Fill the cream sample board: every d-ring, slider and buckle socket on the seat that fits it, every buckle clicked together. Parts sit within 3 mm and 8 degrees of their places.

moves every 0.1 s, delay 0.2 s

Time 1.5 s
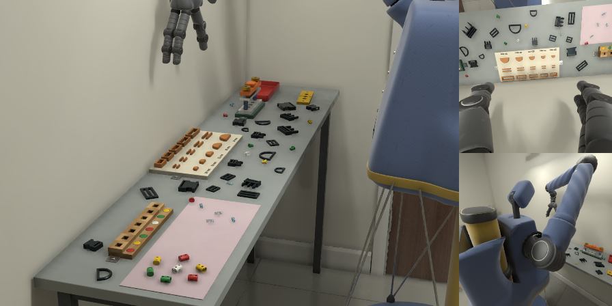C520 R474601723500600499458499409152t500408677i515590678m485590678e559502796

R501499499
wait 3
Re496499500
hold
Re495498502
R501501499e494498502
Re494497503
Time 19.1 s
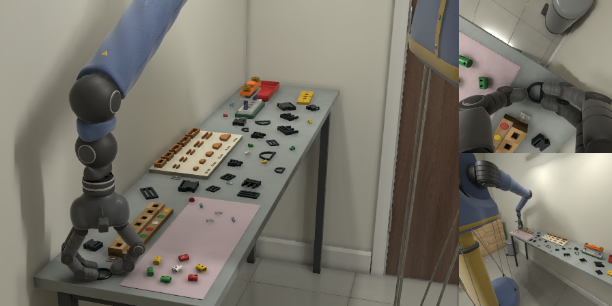C520 R440678561500600500402500481023t500475658i515521660m485521660e484531641

R501497500e500498496
R501497500
R501494499
R501490499
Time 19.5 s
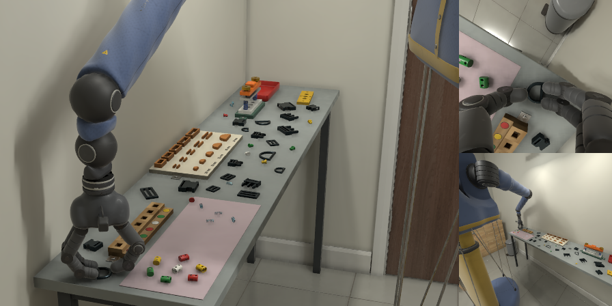C520 R440677561500600500402500481023t500475658i515521660m485521660e484530641

R501482500
R501476500
R501480499
R502487498
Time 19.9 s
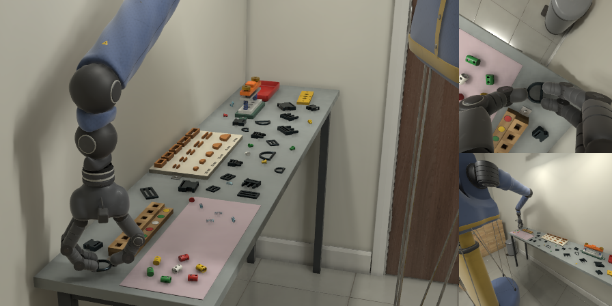C520 R440671561499600500402499481023t500476658i515521660m485521660e483527642

R501493499
hold
hold
hold
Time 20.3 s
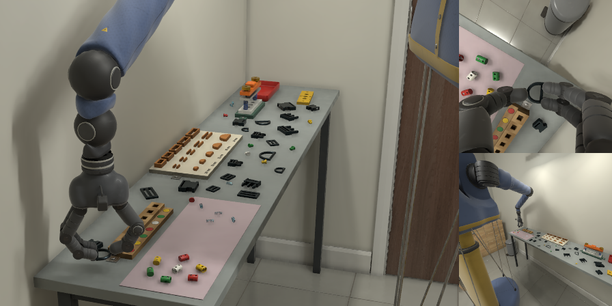C520 R441667561500600500402499481023t500476658i515521660m485521660e482524644

hold
R502493502501498500500
R504488508501496500500e498489504
R508487522500490500500e497483520
R511490536500483500500e498482534
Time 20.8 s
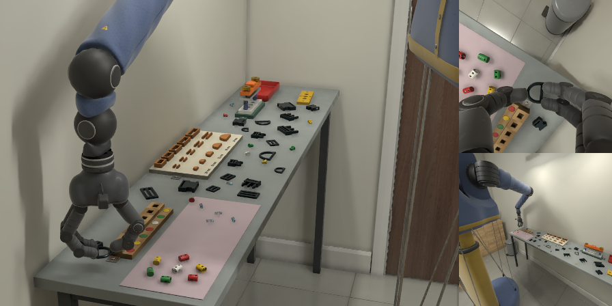C520 R441665562500600500402500479023t500476658i515521660m485521660e482523644

R514494549500477500500e499481541
R517497555500474499500e501481544
R518498557501473499500e503480543
R518499557501472499500e504481540
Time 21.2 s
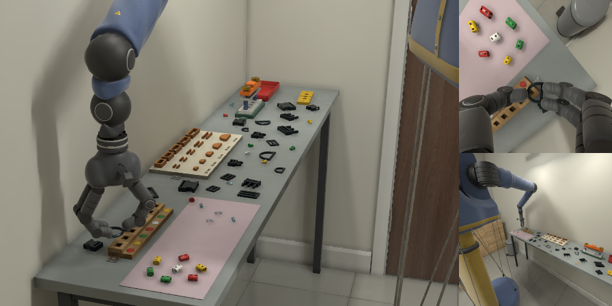C520 R446662580499600500412499452023t500476658i515521660m485521660e481514658

R519499558501472499500e506482541
R518498557501472499500e507482539
R518498558501472499500e509483540
R518498557500473499500e511483539
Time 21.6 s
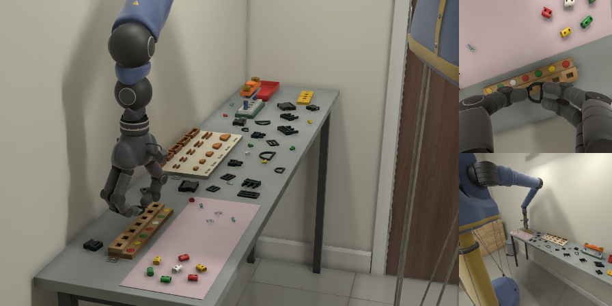C520 R454662606499600501440500420023t500476658i515521660m485521660e482504678

R518497558500473499500e511481536
R519498558501472499500e513484536
R517497556501472499500e514484535
R519500557501473499500e515488534
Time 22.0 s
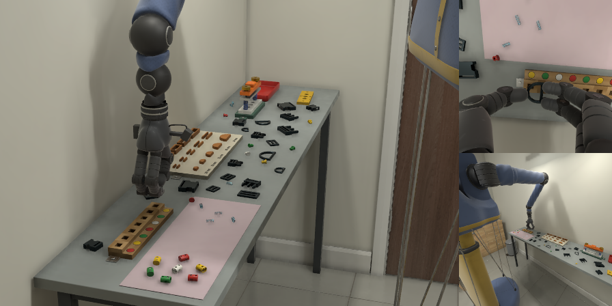C520 R461661632499600500479500402023t500476659i515521660m485521660e487495696

R517497557501473499500e519491540
R519499557501472499500e525502550
R519499558501472499500e531507556
R518498557501473499500e533507553
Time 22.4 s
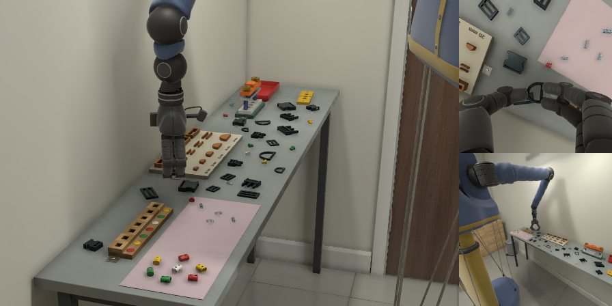C520 R468662658499600501522501402023t500476659i515521660m485521660e495488713

R519498557501472499500e537508553
R518497556501472499500e538507549
R518498557501472499500e541507547
R517499557500472499500e543508545
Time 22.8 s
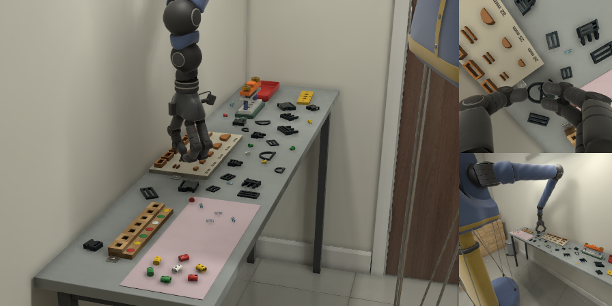C520 R476662684500600502560501420023t500476658i515521660m485521660e510490738

R518499556500472499500e544508542
R517500554501474500500e543509537
R515508544501478500500e539518531
R512514534501483500500e530525523
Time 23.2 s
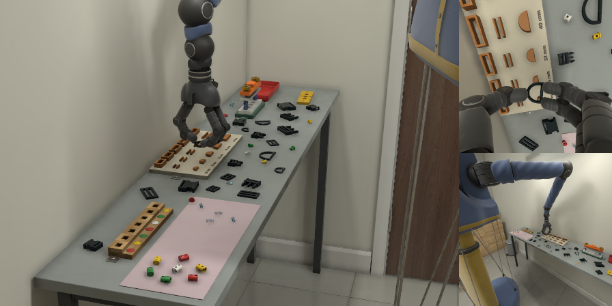C520 R483662710500600502588501452023t500476658i515521660m485521660e529493759

R506513519501490500500e516520512
R502509507501496500500e506514504
R501504501
hold
